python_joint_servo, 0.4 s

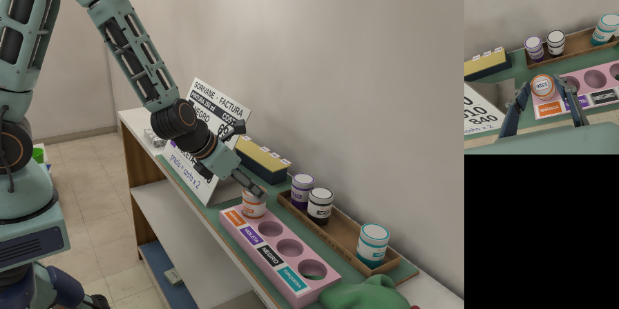R joints 4 19 -27 135 116 28 46, 508 -163 116, 67 -2 -75, -3 -100 0, 60. Torso joints 362. Base. Camera 69 -786 597, 46 76 -46, 86 -51 1
arm.servo_j([0.062, 0.335, -0.473, 2.362, 2.027, 0.483, 0.795])
arm.gripper.move(0.060)
torso.move(0.362)
base.move(0.000, 0.000, 0.000)

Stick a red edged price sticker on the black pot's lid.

arm.servo_j([0.043, 0.271, -0.446, 2.261, 1.615, 0.373, 1.232])
